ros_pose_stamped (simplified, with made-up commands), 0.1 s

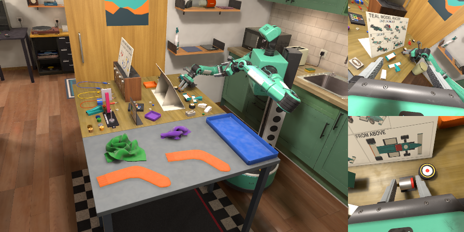R 714 -85 40, 57 31 -77, 48 -88 0, 47. L 442 250 351, 69 -59 -42, -43 -80 43, 110. Base. Camera 647 1955 954, 5 -86 -51, -99 -9 6
right_pose: {position: {x: 0.7138, y: -0.0850, z: 0.0405}, orientation: {x: -0.911, y: -0.231, z: -0.332, w: 0.084}}
right_gripper: {position: 0.0471}
left_pose: {position: {x: 0.4418, y: 0.2500, z: 0.3510}, orientation: {x: 0.837, y: -0.094, z: 0.445, w: 0.304}}
left_gripper: {position: 0.1100}
base: {forward: 0.0000, left: 0.0000, turn_left: 0.000}

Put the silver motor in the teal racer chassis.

right_pose: {position: {x: 0.7136, y: -0.0850, z: 0.0406}, orientation: {x: -0.911, y: -0.231, z: -0.332, w: 0.084}}
right_gripper: {position: 0.0431}
left_pose: {position: {x: 0.4419, y: 0.2500, z: 0.3510}, orientation: {x: 0.837, y: -0.094, z: 0.445, w: 0.304}}
